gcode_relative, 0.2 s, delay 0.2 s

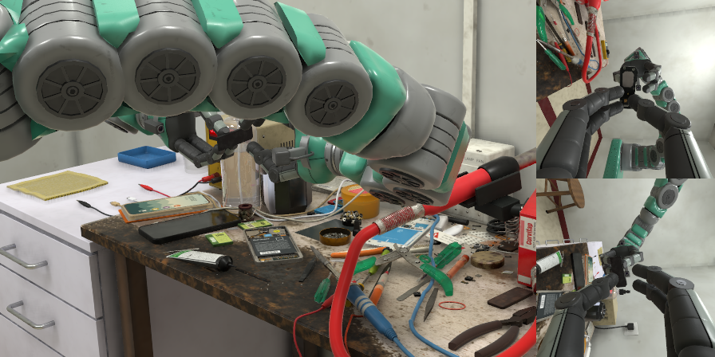R 715 -3 226, 0 100 0, 0 0 100, 18, tips 0 -18 145, 12 17 147, -12 17 147. L 718 71 210, -7 -99 -10, -13 -9 99, 5, tips 0 12 145, 12 -10 146, -12 -10 146. Camera -94 -848 505, 67 69 -28, 70 -71 -4

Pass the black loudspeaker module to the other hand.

T1 G91 G1 X0.0 Y-0.1 Z0.0 A0.0 B0.0 C0.0 S17.8
T2 G91 G1 X-0.3 Y-2.5 Z3.6 A-1.2 B1.7 C0.9 S0.0
